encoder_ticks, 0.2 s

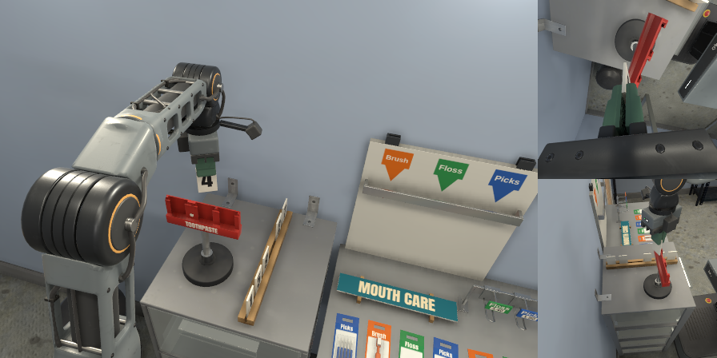R joints 0 9 88 -1 83 65, 483 -2 288, 0 -1 -100, -91 -42 0, 3. Torso joints 494. Camera -120 -255 805, 75 15 -64, 22 -97 3
2048,2149,3052,2040,2989,2793,3,494

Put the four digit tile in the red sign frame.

1994,2124,3079,2042,2988,3022,0,494
